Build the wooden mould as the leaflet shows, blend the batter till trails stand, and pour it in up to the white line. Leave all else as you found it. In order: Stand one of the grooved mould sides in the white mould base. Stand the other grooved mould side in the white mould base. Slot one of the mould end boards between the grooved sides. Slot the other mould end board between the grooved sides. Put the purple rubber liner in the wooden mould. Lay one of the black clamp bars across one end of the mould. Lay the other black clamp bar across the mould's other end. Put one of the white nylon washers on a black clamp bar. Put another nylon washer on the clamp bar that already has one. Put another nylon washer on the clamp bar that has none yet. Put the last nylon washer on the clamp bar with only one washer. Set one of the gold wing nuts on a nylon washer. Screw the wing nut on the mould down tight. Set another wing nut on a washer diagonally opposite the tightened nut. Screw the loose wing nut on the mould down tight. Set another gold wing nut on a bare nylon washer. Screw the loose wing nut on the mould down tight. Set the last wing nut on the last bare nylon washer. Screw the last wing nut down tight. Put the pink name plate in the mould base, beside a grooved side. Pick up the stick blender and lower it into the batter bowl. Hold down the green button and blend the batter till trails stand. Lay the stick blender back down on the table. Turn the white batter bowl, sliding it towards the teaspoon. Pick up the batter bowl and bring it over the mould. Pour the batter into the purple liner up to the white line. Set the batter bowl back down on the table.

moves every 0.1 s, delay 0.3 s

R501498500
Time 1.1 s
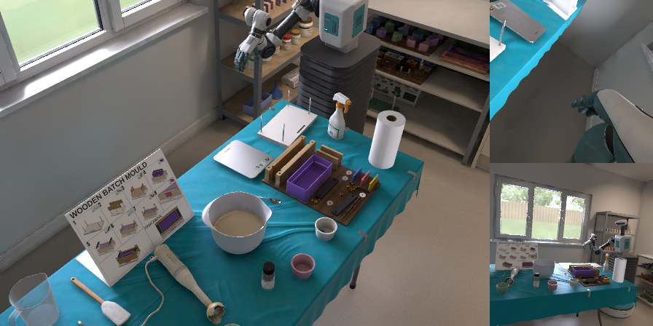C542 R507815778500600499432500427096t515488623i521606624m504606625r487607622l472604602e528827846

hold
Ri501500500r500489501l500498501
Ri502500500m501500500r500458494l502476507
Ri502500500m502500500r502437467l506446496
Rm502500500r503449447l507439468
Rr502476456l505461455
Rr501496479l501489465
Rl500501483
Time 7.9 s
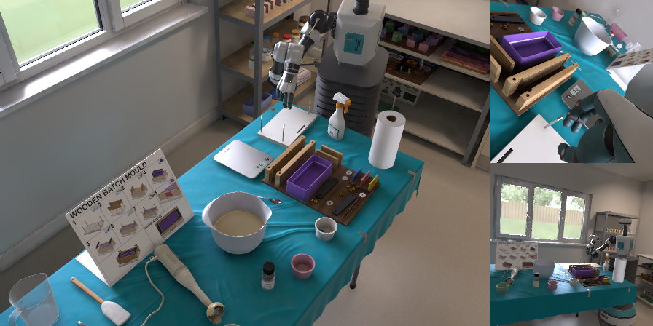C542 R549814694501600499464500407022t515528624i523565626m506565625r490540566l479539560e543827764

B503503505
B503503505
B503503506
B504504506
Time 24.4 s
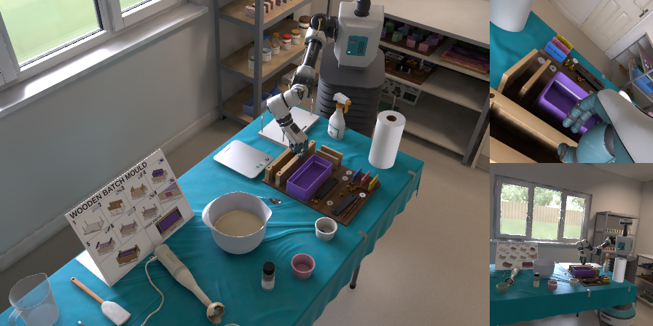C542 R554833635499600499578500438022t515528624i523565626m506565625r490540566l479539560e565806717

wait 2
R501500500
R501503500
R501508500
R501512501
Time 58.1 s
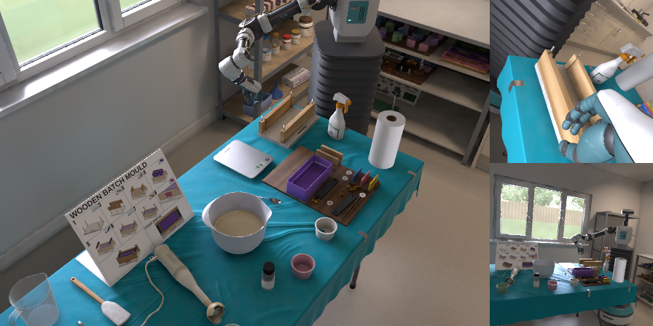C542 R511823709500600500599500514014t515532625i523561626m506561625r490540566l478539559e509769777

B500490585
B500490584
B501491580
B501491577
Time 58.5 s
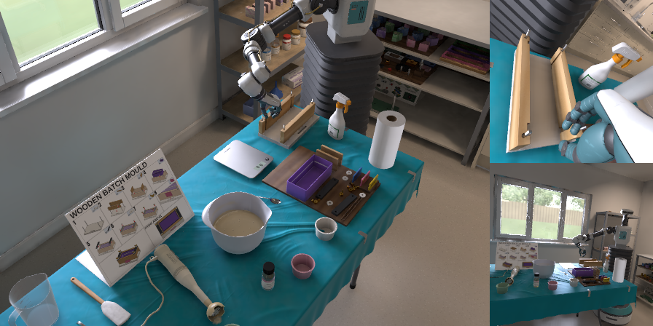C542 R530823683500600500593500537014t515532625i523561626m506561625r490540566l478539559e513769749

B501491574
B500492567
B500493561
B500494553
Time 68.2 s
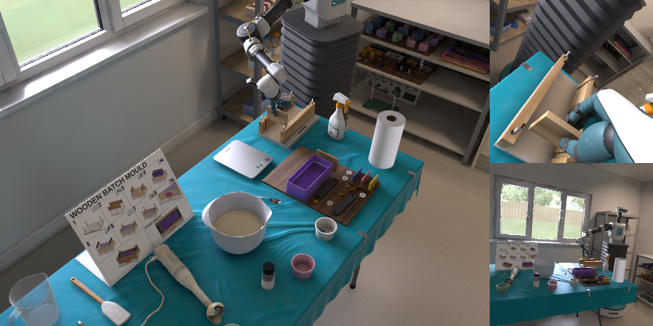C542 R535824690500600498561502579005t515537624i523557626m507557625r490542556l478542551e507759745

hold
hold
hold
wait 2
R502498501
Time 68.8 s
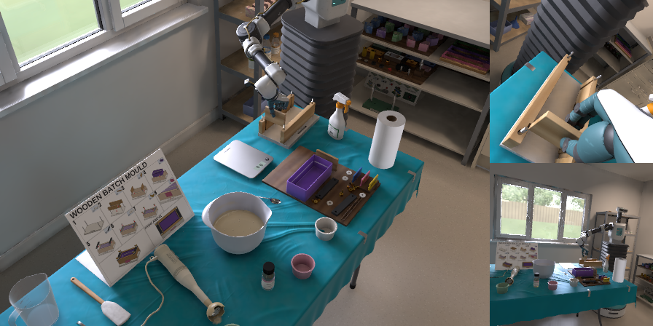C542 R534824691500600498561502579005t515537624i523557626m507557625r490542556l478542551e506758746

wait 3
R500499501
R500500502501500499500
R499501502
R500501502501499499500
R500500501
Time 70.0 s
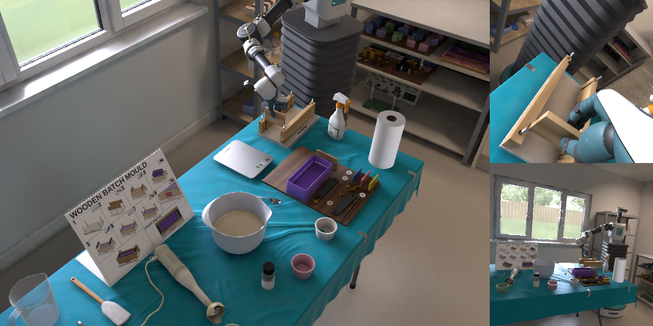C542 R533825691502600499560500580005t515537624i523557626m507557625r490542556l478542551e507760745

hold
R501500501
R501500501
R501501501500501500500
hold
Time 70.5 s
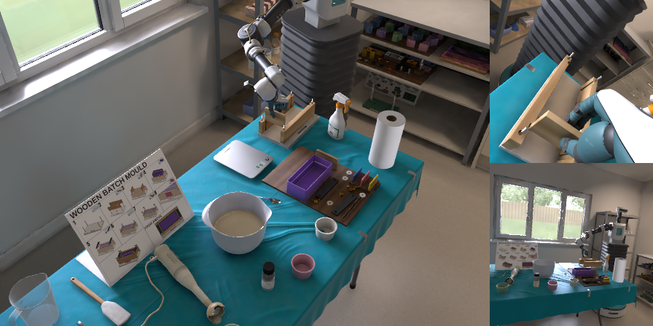C542 R534826691502600500560499580005t515537624i523557626m506557625r490542556l478542551e508761745

hold
hold
hold
R501501501
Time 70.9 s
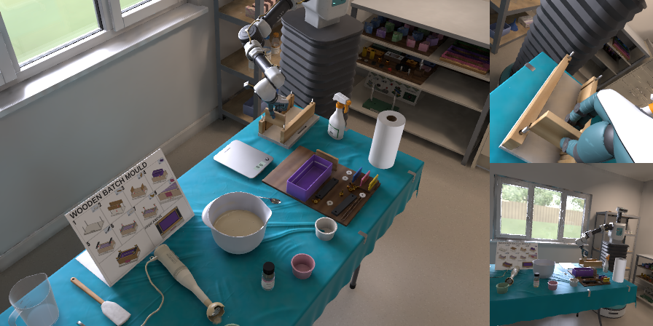C542 R534827691502600500561499579005t515537624i523557626m506557625r490542556l478542551e509762745

R501505501
R501510502
R500515501500499501500
R500518501
R501520501
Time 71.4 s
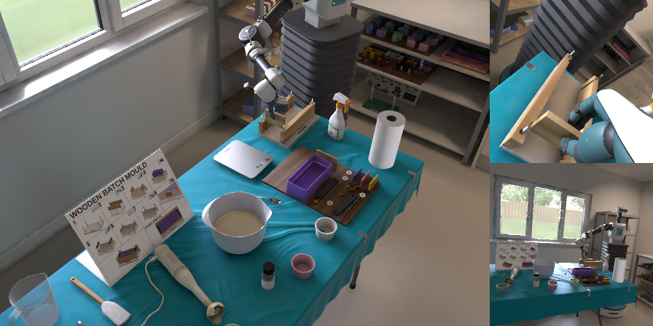C542 R534828691502600500561499579005t515537624i523557626m506557625r490542556l478542551e509763745

R501519501
R501519502
R501515501
R501511501
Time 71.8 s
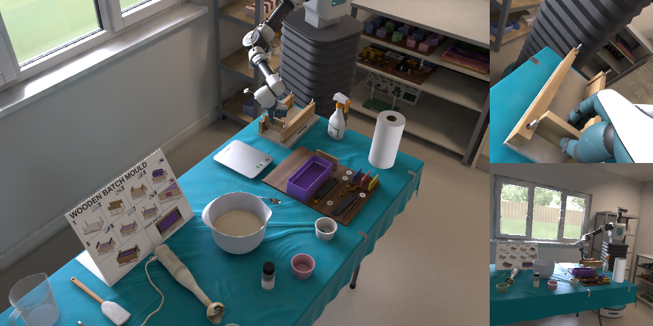C542 R533835691501600500560499580005t515537624i523557626m506557625r490542556l478542551e514769745

R501507501
hold
hold
hold
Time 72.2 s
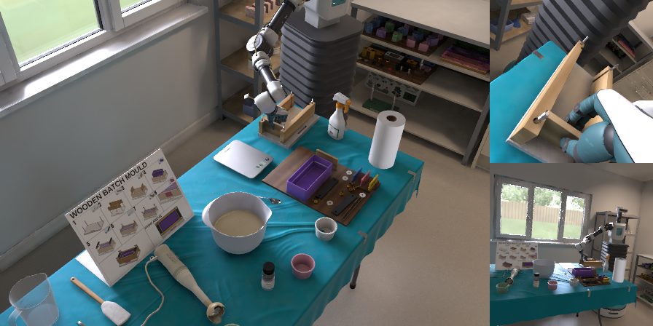C542 R533842691501600500560499580005t515537624i523557626m506557625r490542556l478542551e518773745

hold
Rt501507498i500497499m500497499
Rt500499500i500499500m500499500
R501498501t500498500i500502500m500502500
R501497501t500496500i500504500m500504500
R501496501t500494500i500508500m500508500r500499502l500499501
R501495501500499500500i500506500m500506500r500497503l501498505
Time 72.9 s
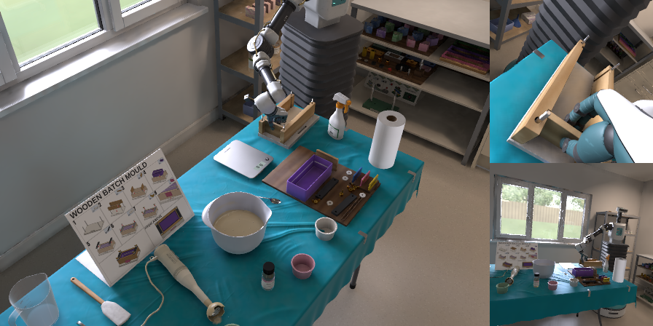C542 R533843691501600500560499580006t515536624i524557626m506557625r490542556l478542551e519774745

Rt500497500m500503500r500498506l500499503
Rr500499504l501499505
Rr500500503l500499504
Ri500499500r500500502
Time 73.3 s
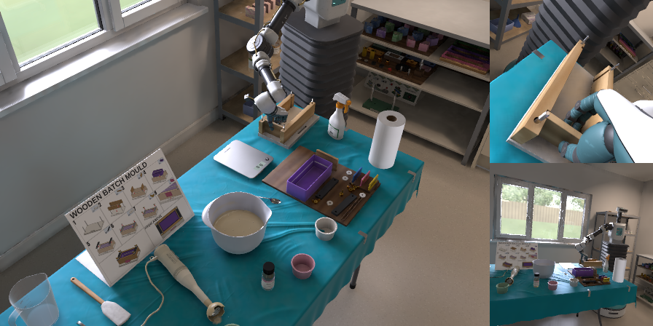C542 R534842691501600500560499580019t515530625i524564626m506564625r490541558l478541553e518774745

Rr500500502l500499502
R500496501r500500502
R501492501r500500502l501500501
R500483501r500500502
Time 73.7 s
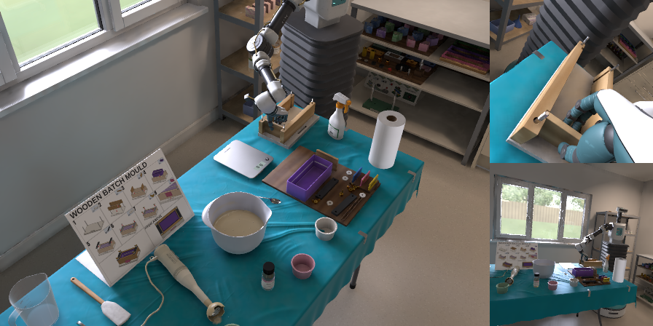C542 R534842691501600500559499580020t515529625i524564626m506564625r490540563l478539558e519774745

R500473501500502500500
R499466500500503500500t500503499i500498499m500499499
R499462498500505500500t501508498i499495499m500497499r500501499l500500499
R499466498500505500500t500503500i500498500m500499500r500501500l500499500
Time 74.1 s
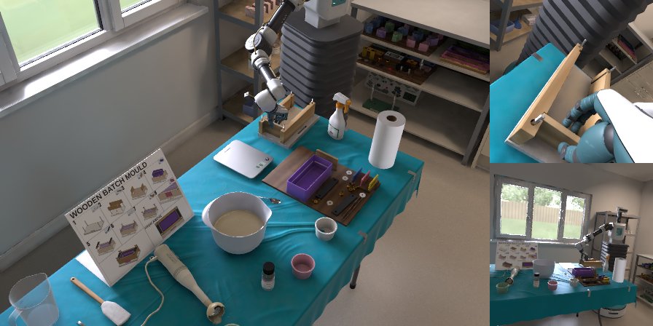C542 R534839691501600500559499580020t515529625i524564626m506564625r490540565l479539559e517772745

R499474498500505500500t500506499i500497500m500498500r500500499l500500499
R500485500500503500500t501509497i500495498m500495498r500500497l500500497
R500493500500502500500t500499500i500499500m500500501r500500501l500500501
Rt499495502i500503501m500500501
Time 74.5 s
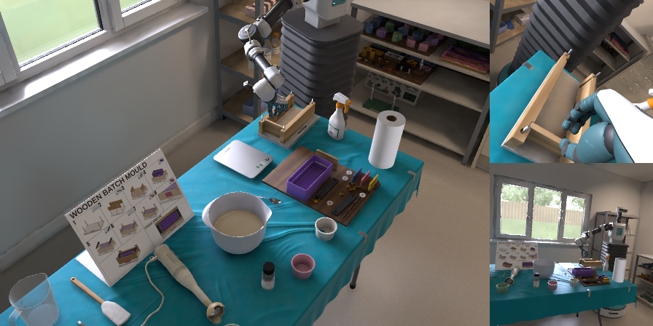C542 R533825690501600500564500577013t515534624i523561625m506563625r490541565l479539559e509761745

Rr500500502l500500502
Rr500500501
Rt500499500 B500500501
B506498508
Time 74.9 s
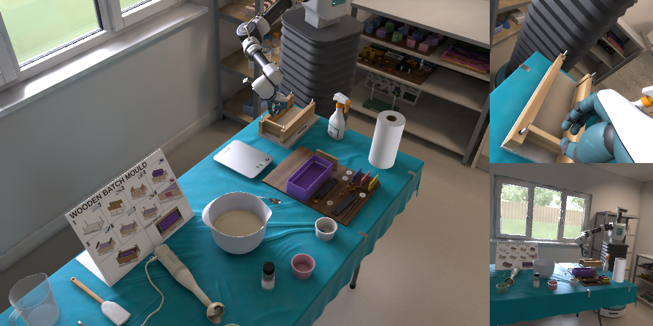C542 R532823690501600500566499575011t515534624i523560625m506561625r490540566l479539560e507758745

B516495522
R502499499 B528492538
B537491550
B543489558
B545489561
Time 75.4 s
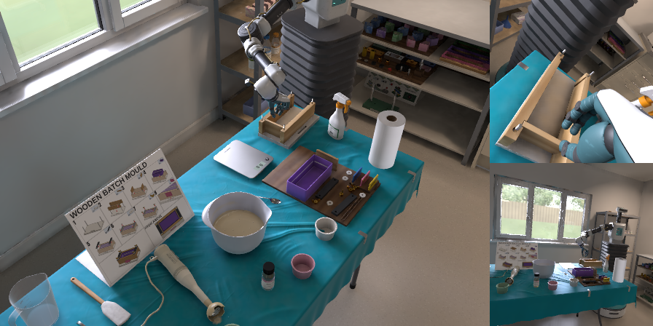C542 R536822686501600499564500577014t515532624i523562626m506561625r490540566l478539560e510758739

B543489559
B537491551
B529492541
B519495528
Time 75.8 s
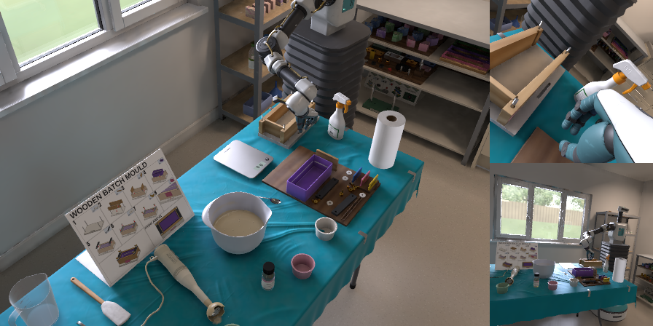C542 R566823659501600500551499586014t515532624i523562626m506561625r490540566l478539560e530759709

hold
hold
hold
hold
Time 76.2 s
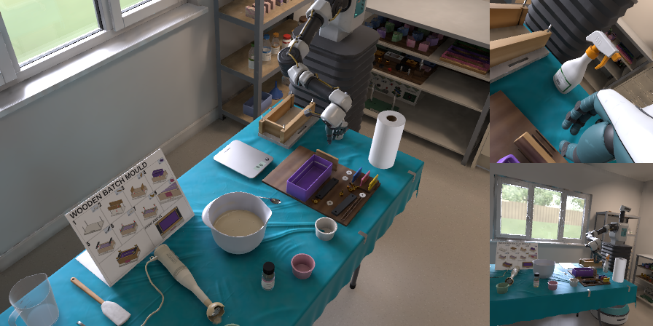C542 R590823643500600501540499592014t515532624i523562626m506561625r490540566l478539560e547757689

hold
hold
hold
hold
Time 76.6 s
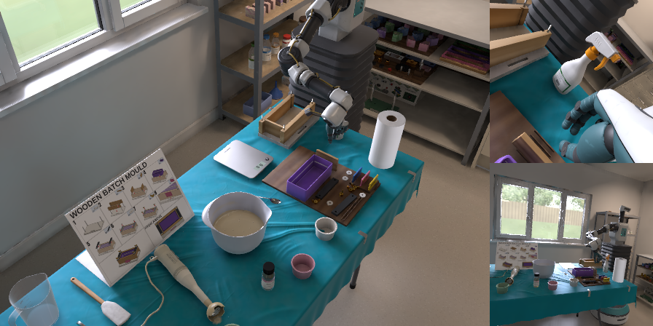C542 R589823645501600500540500592014t515532624i523562626m506561625r490540566l478539560e548757689

hold
R500498502
R499501500500502500500
R498506498500505500500
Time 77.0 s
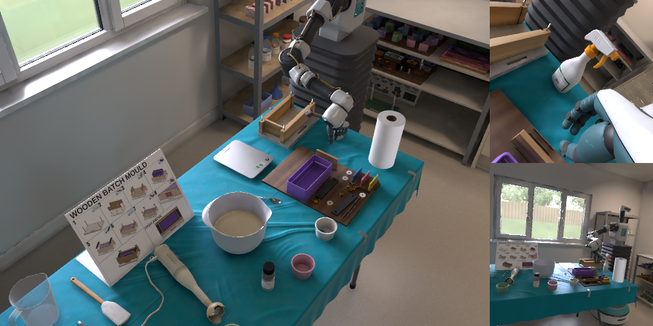C542 R590823644501600500540499592014t515532624i523562626m506561625r490540566l478539560e548758688

R495513496500511501500
R493519494500515501500
R492521493499515501500
R494520494499513500500
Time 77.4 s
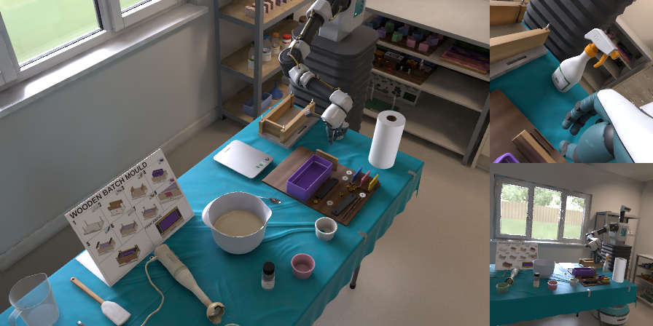C542 R590824643501600500542499591014t515532624i523562626m506561625r490540566l478539560e549759689

R496514497499509500500
R499508499
R500502501
R501499501500500500500
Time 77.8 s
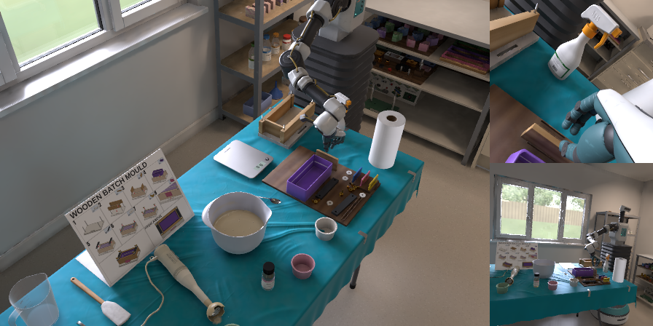C542 R587832641500600500559500581014t515532624i523562626m506561625r490540566l478539560e549762690

hold
hold
hold
R500501502
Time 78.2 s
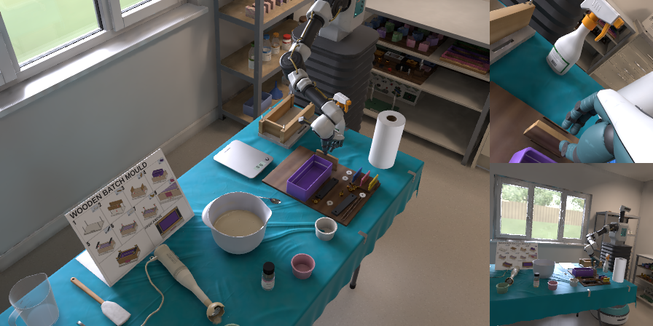C542 R586835640500600500562500579014t515532624i523562626m506561625r490540566l478539560e550763690

R501503502
R501508501
R501511500
R501513501
R501512501
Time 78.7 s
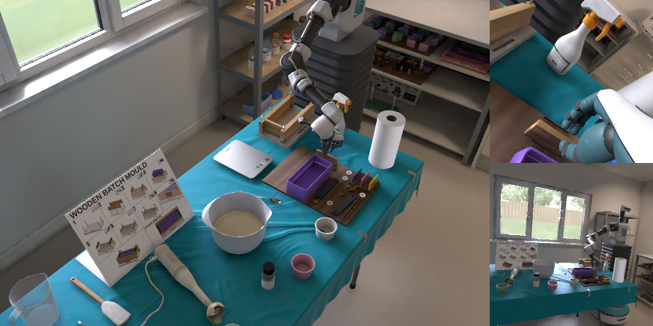C542 R586836640500600500562500579014t515532624i523562626m506561625r490540566l478539560e551764690

R501509502
R501505502t500505500i500494500m500495500
R500501501
Rt500505500i500494500m500495500
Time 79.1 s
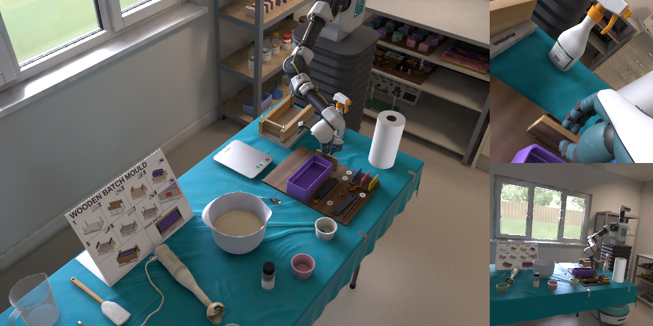C542 R586841640500600500562500579014t515532624i523562626m506561625r490540566l478539560e555768691

R499498500t500501500i500498500m500499500
Rt501507498i499496499m500498499r500500499
Rt502513495i499494497m500496497r500500497l501500497
Rt502516494i499492497m499494497
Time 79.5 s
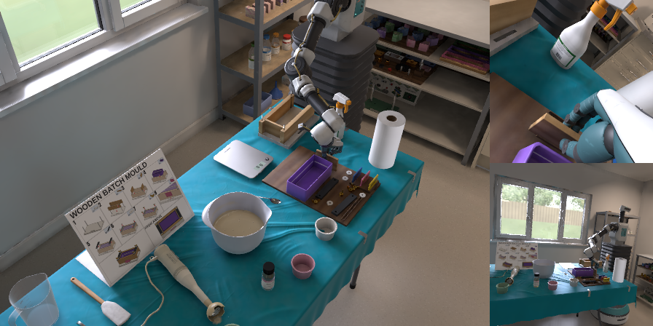C542 R586843640500600500562500579007t515535625i524557626m506557626r490540566l478539560e556769691

Rr500500497
Ri498491497m499493497r500500497l501501497
hold
R501497501r500500497
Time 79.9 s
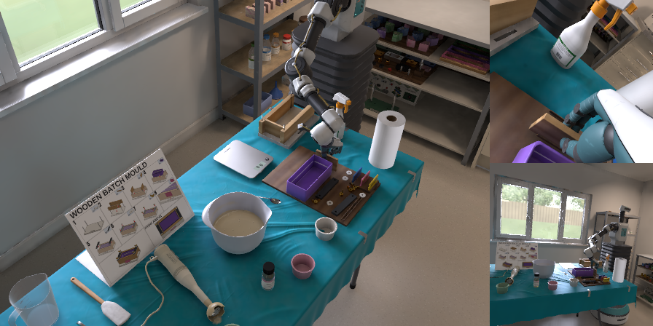C542 R586843639500600500562500579005t515536624i524557626m506557625r490540564l479539557e556769691

R501495501r500500497l500500498
R501489502500499500500
R501481504500497500500r499501497l500500498
R503471507499494500500
